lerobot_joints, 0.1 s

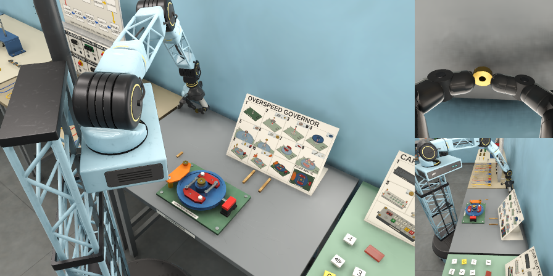R joints -71 84 -9 64 10 23 -67, 419 748 25, 14 11 -98, -63 77 0, 17, tips 0 -22 158, 30 103 173, 0 18 160, -30 99 175. Torso joints 812. Base. Camera 132 -741 1151, 17 73 -66, 97 -22 0
{"j1.pos": -71.1, "j2.pos": 84.1, "j3.pos": -9.3, "j4.pos": 63.9, "j5.pos": 9.7, "j6.pos": 23.5, "j7.pos": -67.1, "grip.pos": 11, "thumb_x.pos": 0.0, "thumb_y.pos": -22.3, "thumb_z.pos": 158.5, "index_x.pos": 30.3, "index_y.pos": 103.0, "index_z.pos": 173.4, "middle_x.pos": 0.0, "middle_y.pos": 17.7, "middle_z.pos": 159.9, "ring_x.pos": -30.3, "ring_y.pos": 98.5, "ring_z.pos": 174.5, "t1.pos": 812.0, "forward.pos": 0.0, "left.pos": 0.0, "turn_left.pos": 0.0}

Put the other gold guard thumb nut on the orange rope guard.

{"j1.pos": -71.4, "j2.pos": 79.6, "j3.pos": -8.5, "j4.pos": 75.1, "j5.pos": 9.7, "j6.pos": 16.8, "j7.pos": -66.8, "grip.pos": 1, "thumb_x.pos": 0.0, "thumb_y.pos": -13.3, "thumb_z.pos": 153.8, "index_x.pos": 30.3, "index_y.pos": 108.0, "index_z.pos": 169.8, "middle_x.pos": 0.0, "middle_y.pos": 4.7, "middle_z.pos": 153.1, "ring_x.pos": -30.3, "ring_y.pos": 94.5, "ring_z.pos": 176.2, "t1.pos": 812.0, "forward.pos": 0.0, "left.pos": 0.0, "turn_left.pos": 0.0}
